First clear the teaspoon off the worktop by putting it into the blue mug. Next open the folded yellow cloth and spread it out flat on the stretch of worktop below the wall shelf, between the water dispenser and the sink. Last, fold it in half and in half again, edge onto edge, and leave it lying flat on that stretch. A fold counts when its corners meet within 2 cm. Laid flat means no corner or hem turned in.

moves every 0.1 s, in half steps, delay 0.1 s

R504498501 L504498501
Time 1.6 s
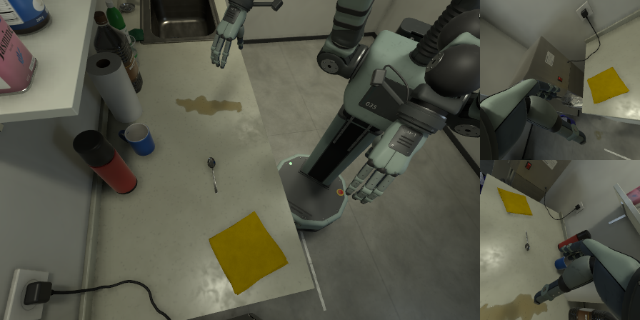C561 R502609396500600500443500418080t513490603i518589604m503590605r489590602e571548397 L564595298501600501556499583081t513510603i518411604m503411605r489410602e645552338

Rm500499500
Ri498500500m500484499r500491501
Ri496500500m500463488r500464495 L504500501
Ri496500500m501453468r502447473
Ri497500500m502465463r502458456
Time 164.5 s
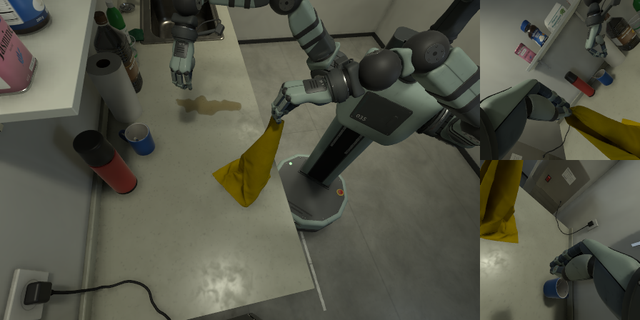C561 R472623380499600498479497402000t512536604i519543606m503542605r489542602e538578419 L528600337463593498593537505000t512469606i517458605m504460606r490462602e633583321

hold
hold
hold
hold
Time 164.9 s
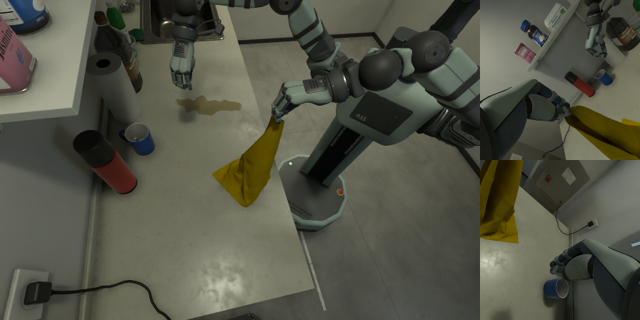C561 R472623380499600498479497402000t512536604i519543606m503542605r489542602e538578419 L528600337463593498593537505000t512469606i517458605m504460606r490462602e633583321

hold
hold
Ri499497499
hold
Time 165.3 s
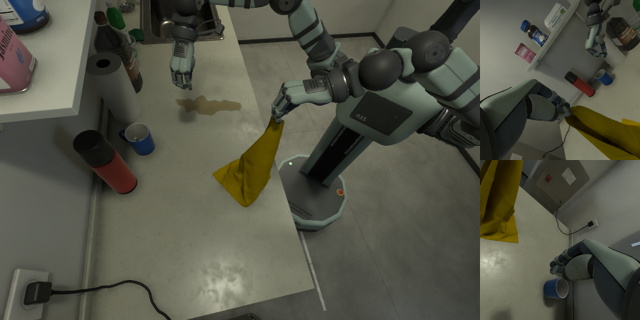C561 R472623380499600498479497402000t512536604i519543606m503542605r489542602e538578419 L528600337463593498593537505000t512469606i517458605m504460606r490462602e633583321

hold
hold
hold
hold
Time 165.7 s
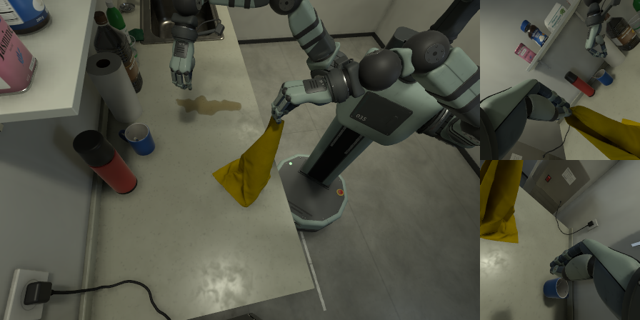C561 R472623380499600498479497402000t512536604i518543606m503542605r489542602e538578419 L528600337463593498593537505000t512469606i517458605m504460606r490462602e633583321

hold
hold
hold
hold
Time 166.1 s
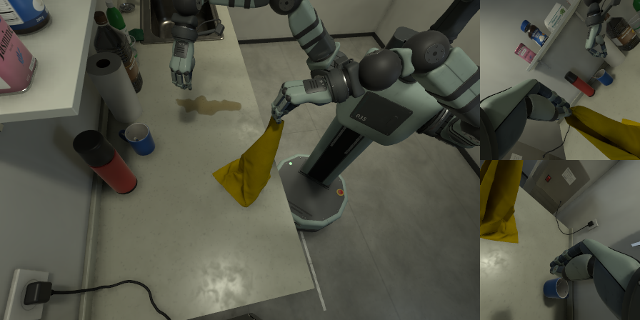C561 R472623380499600498479497402000t512536604i518543606m503542605r489542602e538578419 L528600337463593498593537505000t512469606i517458605m504460606r490462602e633583321

hold
hold
hold
hold
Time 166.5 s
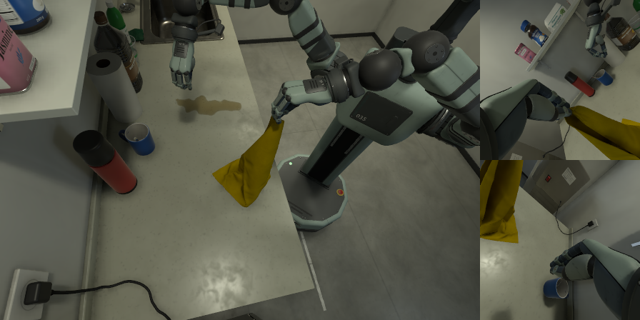C561 R472623380499600498479497402000t512536604i518543606m503542605r489542602e538578419 L528600337463593498593537505000t512469606i517458605m504460606r490462602e633583321

hold
hold
hold
hold
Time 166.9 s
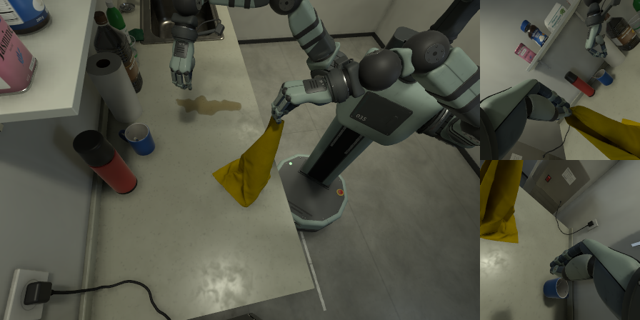C561 R472623380499600498479497402000t512536604i518543606m503542605r489542602e538578419 L528600337463593498593537505000t512469606i517458605m504460606r490462602e633583321

hold
hold
hold
hold
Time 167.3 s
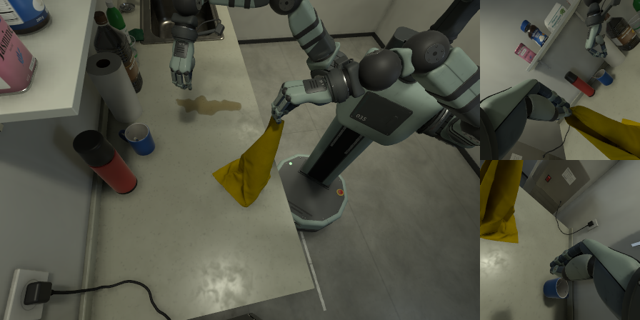C561 R472623380499600498479497402000t512536604i518543606m503542605r489542602e538578419 L528600337463593498593537505000t512469606i517458605m504460606r490462602e633583321

hold
hold
hold
Ri500498499
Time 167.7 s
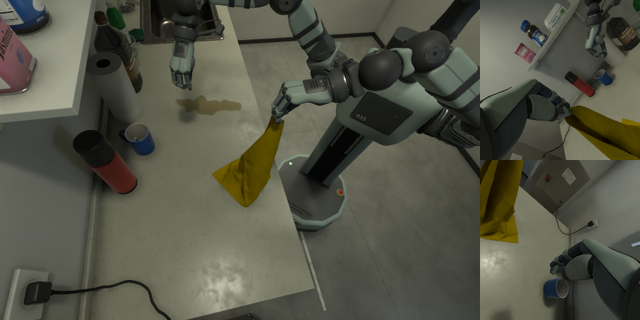C561 R472623380499600498479497402000t512536604i518543606m503542605r489542602e538578419 L528600337463593498593537505000t512469606i517458605m504460606r490462602e633583321

hold
hold
Ri500497499
hold
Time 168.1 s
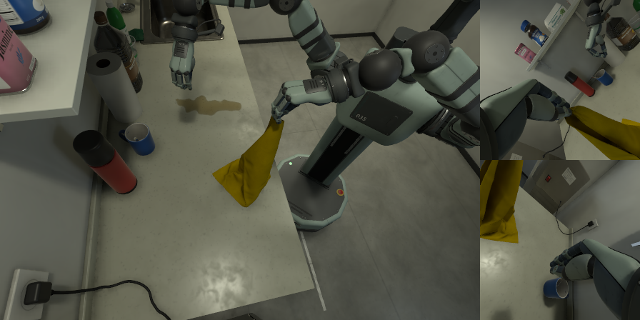C561 R472623380499600498479497402000t512536604i518543605m503542605r489542602e538578419 L528600337463593498593537505000t512469606i517458605m504460606r490462602e633583321

Ri499497499
hold
hold
R520516493497502489500
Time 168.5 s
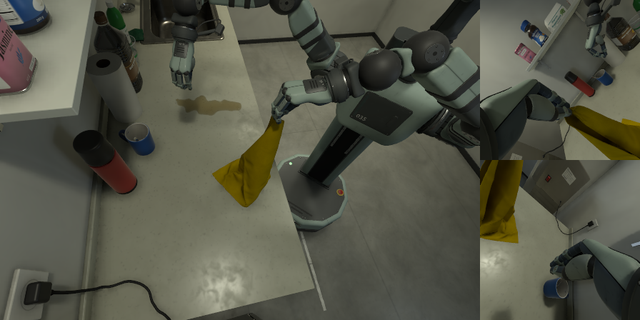C561 R472623380499600498479497402000t512536604i518543606m503542605r489542602e538578419 L528600337463593498593537505000t512469606i517458605m504460606r490462602e633583321

R539536483493506478500t501498499i500502500m500504500r500505500
R551546478491508471500t500488500i501510501m500509500r500509500
R555550477490508467500t500482500i500517500m500516500r500519501
R555554477488508466500t500484501i500515500m500512500r500514500
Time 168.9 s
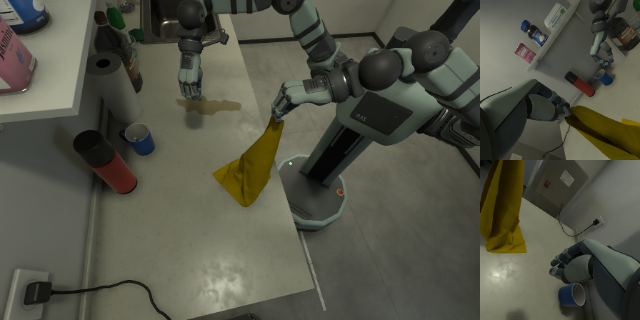C561 R478630376513599493475496403000t512533604i518546606m503546605r489546602e539577417 L528600337463593498593537505000t512469606i517458605m504460606r490462602e633583321

R555556477488508466500t500490500m500510500r500509499
R555554477488508466500t501497500i499503500r500503499
R555552477488508466500
R555554479488508466500
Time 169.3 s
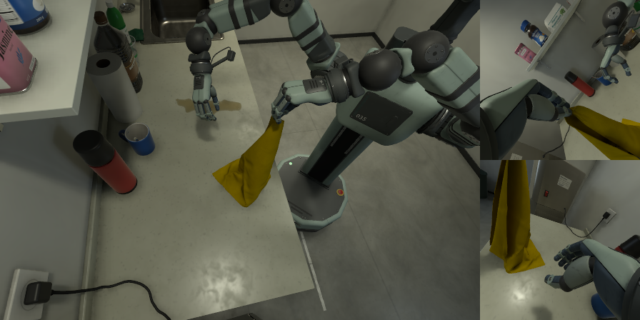C561 R492643370539590482467495406030t512518605i518561606m503560605r489561602e538578417 L528600337463593498593537505000t512469606i517458605m504460606r490462602e633583321

R555554477490508467500
R555554477490508467500
R555556477488508464500
R555556477488508466500
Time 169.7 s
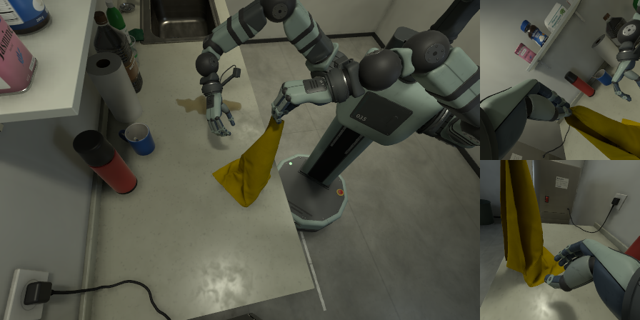C561 R504655364559575472461497408030t513518605i517561606m503561605r489561602e534582416 L528600336463593498593537505000t512469606i517458605m504460606r490462602e633583321

R555554479490506467500
R550550480491506469500
R544542482492506475500
R527524490493504486500
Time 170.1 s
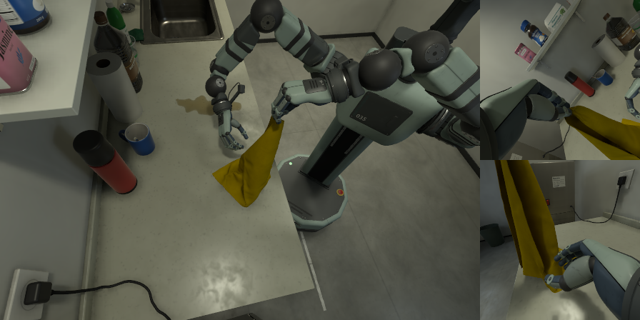C561 R514665360573559465456500410030t513518605i517561606m503561605r489561602e528591417 L528600337463593498593537505000t512469606i517458605m504460606r490462602e633583321

R511506497497502495500
hold
hold
R512506493
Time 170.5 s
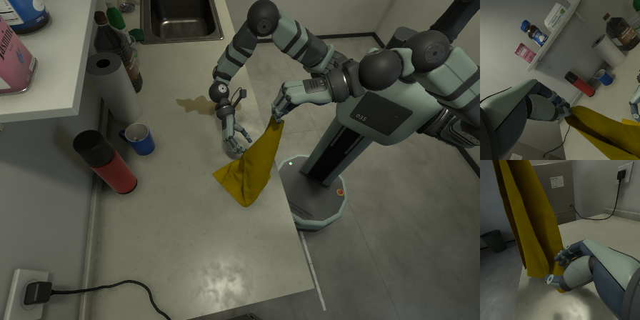C561 R517668358576553461455500411030t513518605i517561606m503561605r489561602e526594417 L528600337463593498593537505000t512469606i517458605m504460606r490462602e633583321

R520514485
R525518482
R529516485
R531516485
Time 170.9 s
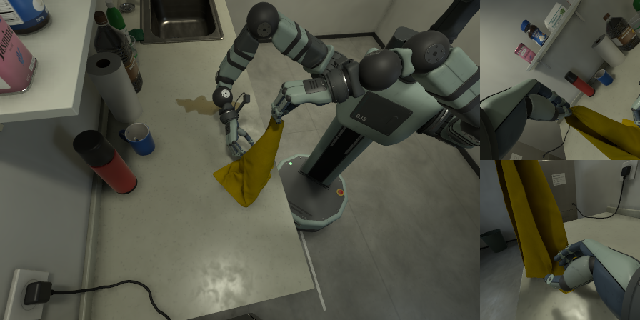C561 R521671355576553461455500411030t513518605i517561606m503561605r489561602e525594415 L528600336463593498593537505000t512469606i517458605m504460606r490462602e633583321

R530516487
R530518489
R526516488
R518508492
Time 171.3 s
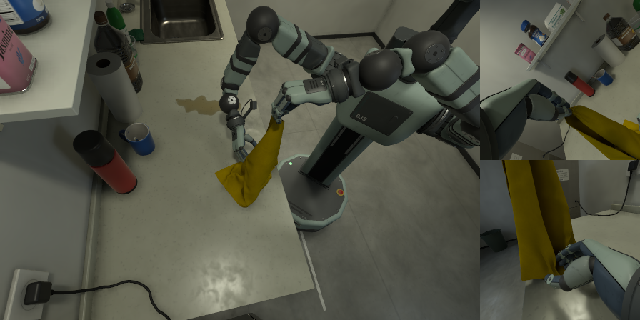C561 R527675352576553462455500411030t513518605i517561606m503561605r489561602e525595411 L528600337463593498593537505000t512469606i517458605m504460606r490462602e633583321

hold
hold
hold
hold
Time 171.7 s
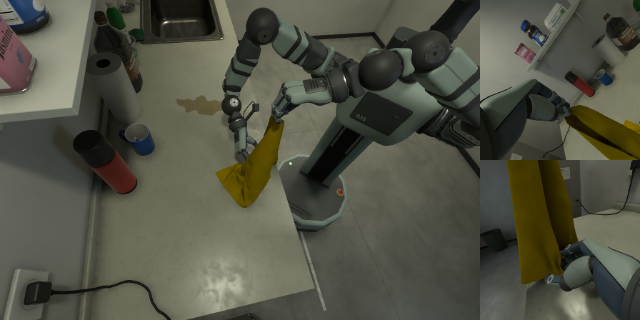C561 R528676351576553462455500411030t513518605i517561606m503561605r489561602e525596410 L528600337463593498593537505000t512469606i517458605m504460606r490462602e633583321

hold
hold
hold
R506502500
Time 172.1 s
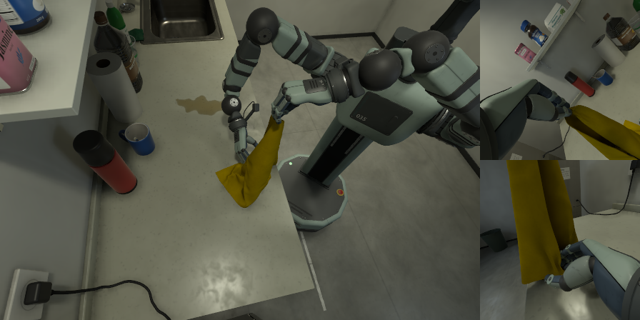C561 R528676351576553462455500411030t513518605i517561606m503561605r489561602e525595410 L528600337463593498593537505000t512469606i517458605m504460606r490462602e633583321

R511504497
R513504497
R513504497
R511502497
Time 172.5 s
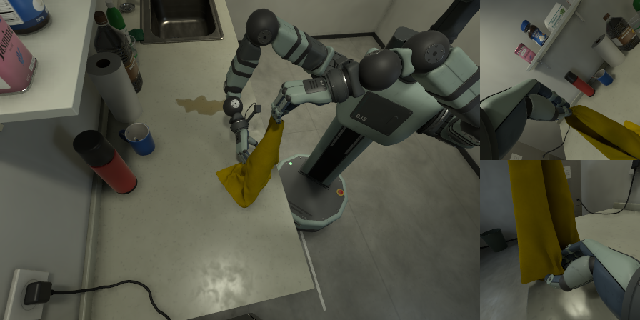C561 R529677351576553462455500411030t513518605i517561606m503561605r489561602e525596409 L528600336463593498593537505000t512469606i517458605m504460606r490462602e633583321

R509502498
R506500500
hold
hold
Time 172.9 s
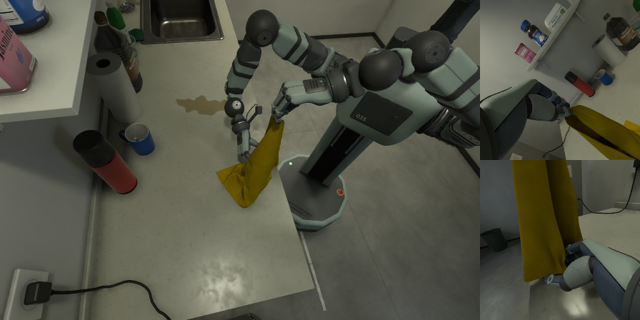C561 R531678350576553462455500411030t513518605i517561606m503561605r489561602e525596409 L528600336463593498593537505000t512469606i517458605m504460606r490462602e633583321

hold
hold
hold
hold
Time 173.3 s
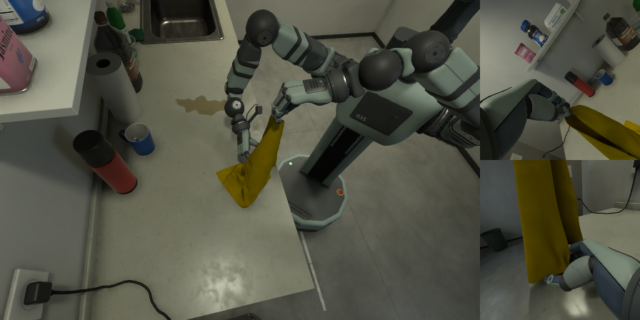C561 R531677350576553462455500411030t513518605i517561606m503561605r489561602e525596409 L528600337463593498593537505000t512469606i517458605m504460606r490462602e633583321

hold
hold
hold
hold
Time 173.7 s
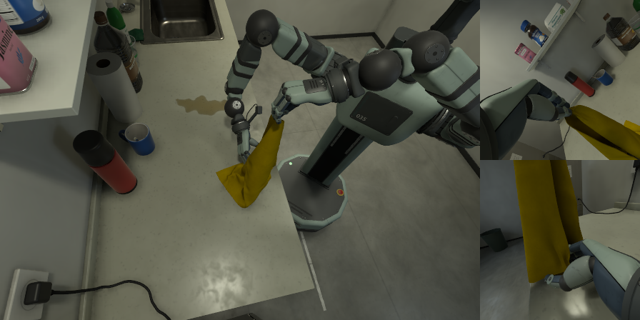C561 R531677350576553462455500411030t513518605i517561606m503561605r489561602e525596409 L528600337463593498593537505000t512469606i517458605m504460606r490462602e633583321

hold
Rt500502500i500497500m500499500r500499500
Rt500506500i500493500m500495500r500496500
Rt500506500r500495500
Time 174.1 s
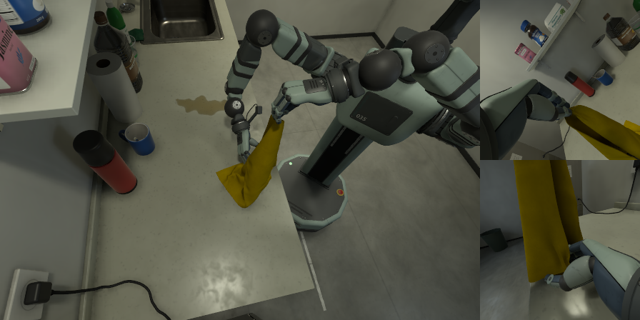C561 R531677350576553462455500411028t513519605i517559606m503560605r489560602e525596409 L528600337463593498593537505000t512469606i517458605m504460606r490462602e633583321

Rt500505500i500493500m500495500r500495500
Rt500504500i500493500m500495500r500495500
Rt500504500i500493499m500495500r500495500
Rt500504500i500492499m500495500r500495500
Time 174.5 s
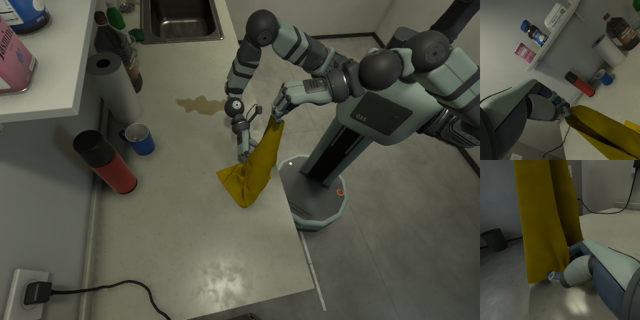C561 R531677350576553462455500411015t513525605i517551606m503554605r489555602e525596409 L528600337463593498593537505000t512469606i517458605m504460606r490462602e633583321

Rt500505500i500493500m500495500r500495500
Rt500505500m500495500r500495500
Rt500505500i500494499m500494500r500495500
Rt500505500i500494498m500494500r500495500
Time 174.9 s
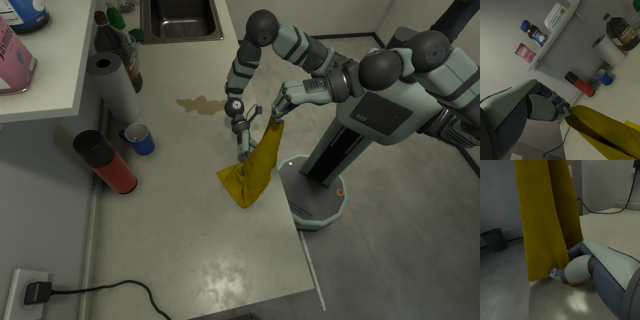C561 R531677350576553462455500411001t513531605i517543606m503547606r489548602e525596409 L528600337463593498593537505000t512469606i517458605m504460606r490462602e633583321

Rt500506500m500494500r500495500
Rt500507500m500494500r500495500
Rt500507498m501498499r500494500
Rt501514495i499493497m501496498
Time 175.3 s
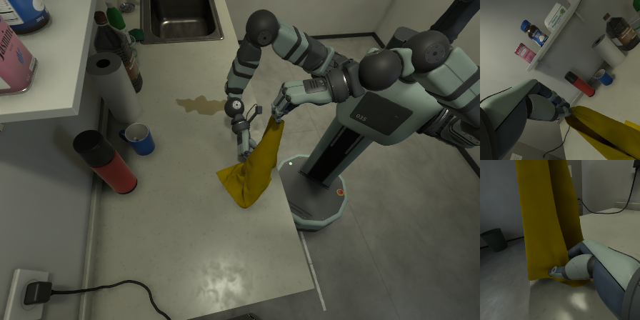C561 R531677350576553462455500411000t512531606i518541605m503541606r489542602e525596409 L528600337463593498593537505000t512469606i517458605m504460606r490462602e633583321

Rt502521493i499490496m501493497
Rt502522492i499490495
Ri498490496
hold
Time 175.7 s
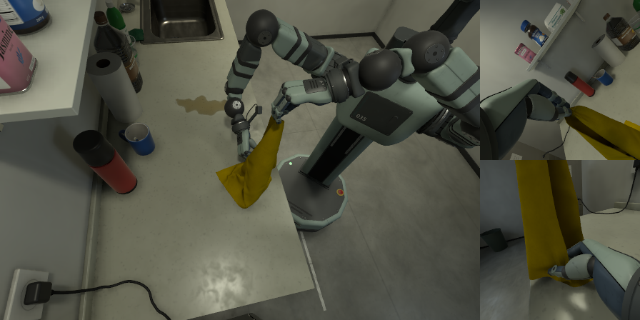C561 R531677350576553462455500411000t514533606i521540605m503540606r489538602e525596409 L528600337463593498593537505000t512469606i517458605m504460606r490462602e633583321

Rt500520493i494491496
hold
hold
Ri500488495
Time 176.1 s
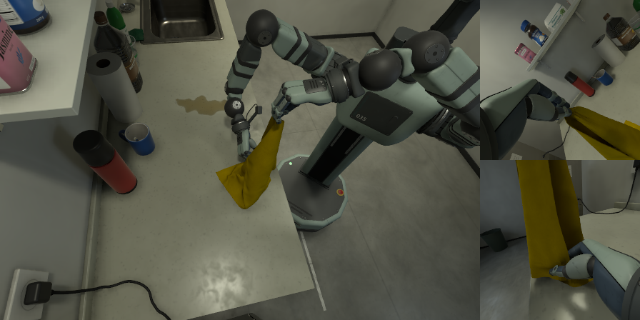C561 R531677350576553462455500411000t511534606i517541605m503540606r489538602e525596409 L528600337463593498593537505000t512469606i517458605m504460606r490462602e633583321

Rt503520493
Ri502488495
hold
hold
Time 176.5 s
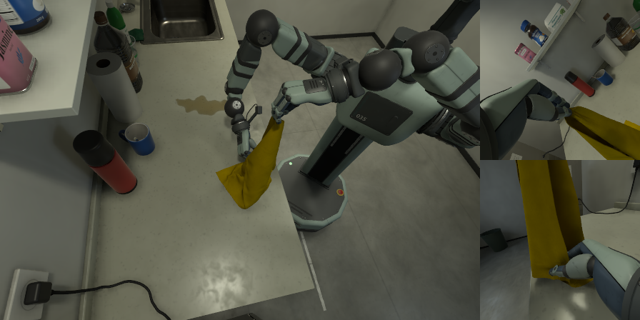C561 R531677350576553462455500411000t511533606i514542605m503539606r489538602e525596409 L528600337463593498593537505000t512469606i517458605m504460606r490462602e633583321

hold
hold
hold
hold
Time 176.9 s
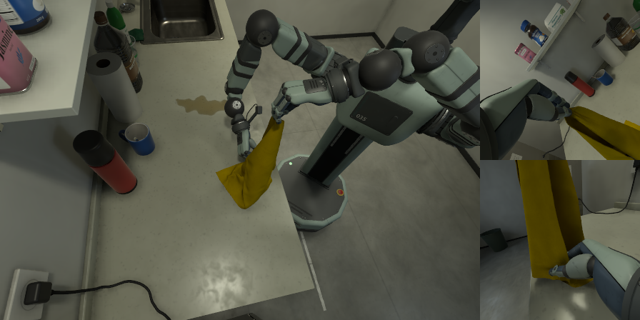C561 R531677350576553462455500411000t511533606i514542605m503539606r489538602e525596409 L528600337463593498593537505000t512469606i517458605m504460606r490462602e633583321

R491484510503498505500 L506500501
R481470520506498510500 L507500504
R474462522505500512500 L511498507
R472460522505500514500 L512498509
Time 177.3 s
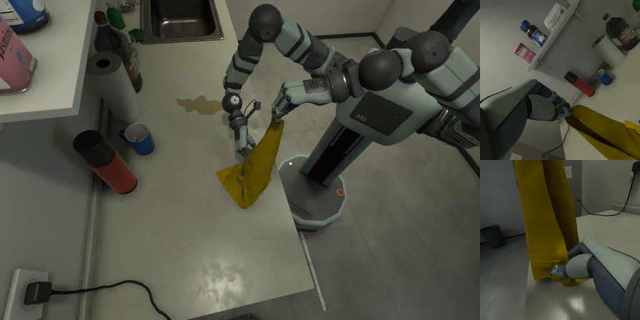C561 R527674353573557464455500411000t511533606i514542605m503539606r489538602e527593409 L529600337463593498593537505000t512469606i517458605m504460606r490462602e633583321

R467458525506498516500 L512498511
R461456525508498518500 L510498511500500498500
R452452527511498523500 L512496509501502496500
R445446531512498528500 L514496512499502496500
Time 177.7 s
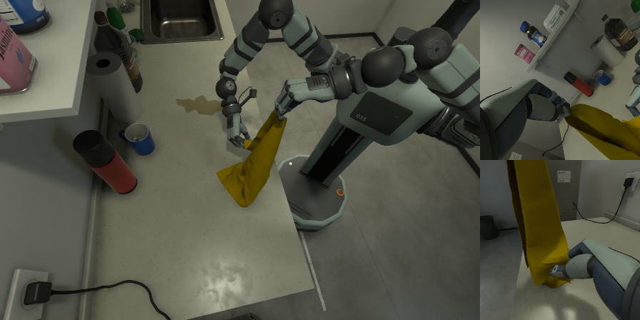C561 R519665358566568467456499410000t511533606i515542605m503539606r489538602e532585411 L530600339464593498593536505000t512469606i517458605m504460606r490462602e634583321

R445442531512496528500 L515494512499500496500
R445442531511496530500 L517496515501500496500e494500507
R447440530513496530500 L517496515501502496500
R449438528513496530500 L517496515499502496500
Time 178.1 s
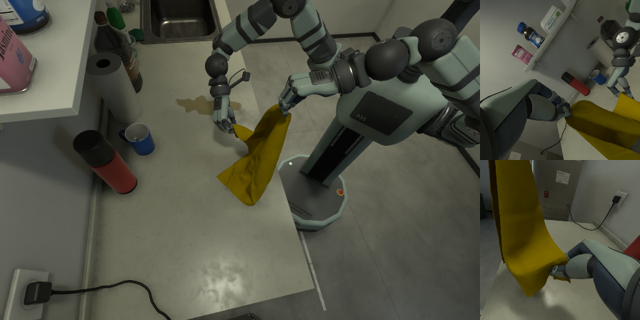C561 R505654365550583475458498409000t511533606i514542605m503539606r489538602e539577413 L533599342467594499594533504000t512469606i517458605m504460606r490462602e634581322

R455434524512498528500 L516494517499502496500
R459432523510498527500 L516496518501500496500
R462432521508496525500 L516496517501500496500
R466432518508496525500 L515496514499502496500
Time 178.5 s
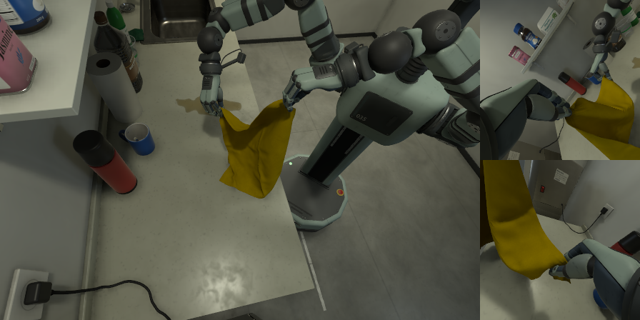C561 R494640371533593484461498408000t511533606i514542605m503539606r489538602e545572414 L536599345470595499595530504000t512469606i517458605m504460606r490462602e634580324

R469430517508498525500 L513496516499502496500
R472428514508498525500 L515496516501500496500
R474426512506496524500 L516496517501500496500
R476426513506496524500 L516496517
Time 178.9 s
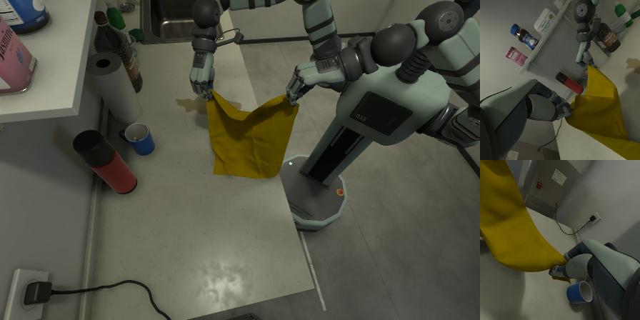C561 R486625375516598490463496407000t511533606i514542605m503539606r489538602e549570415 L538598348473596499596527503000t512469606i517458605m504460606r490462602e635579326

R476428514508498525500 L515496516499502496500
R474428514508498525500 L515496516
R474428512507496522500 L515496516501500496500
R476430513507496522500 L515496516501500496500
